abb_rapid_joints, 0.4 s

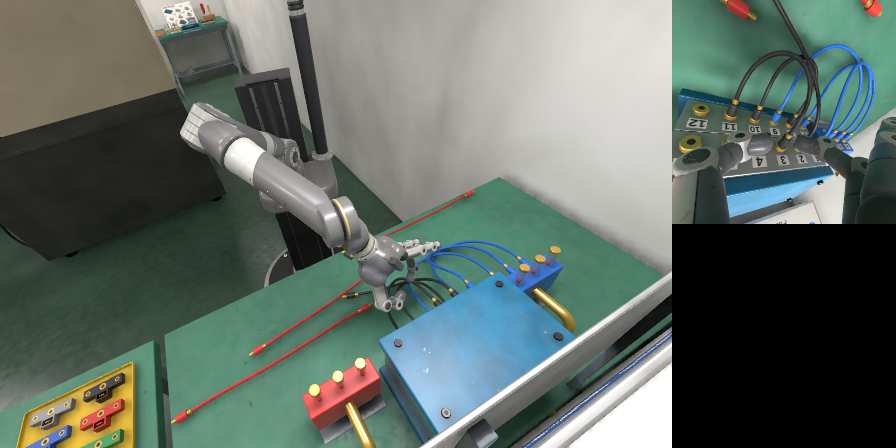R joints 29 46 65 93 -35 54 -114, 649 279 165, 11 51 -85, -69 66 31, 26, tips 0 -26 158, 30 123 158, 0 24 160, -30 125 157. Torso joints 681. Base. Camera 1047 119 811, -72 3 -70, 16 98 -12
MoveAbsJ [29.5,46.0,65.5,92.6,-34.9,53.9,-113.9], vmax, fine, tool0;
g_MoveTo 26.3;
Set_thumb [0.0,-26.0,157.6];
Set_index [30.3,123.5,158.1];
Set_middle [0.0,23.6,160.4];
Set_ring [-30.3,124.6,157.1];
Set_torso [681.4];
Set_base [0.0,0.0,0.0];

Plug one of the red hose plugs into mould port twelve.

MoveAbsJ [35.0,49.3,70.4,92.5,-40.9,65.2,-141.0], vmax, fine, tool0;
g_MoveTo 26.1;
Set_thumb [0.0,-25.7,157.1];
Set_index [30.3,123.0,158.1];
Set_middle [0.0,23.4,160.5];
Set_ring [-30.3,123.9,157.5];
Set_base [0.2,0.0,0.0];
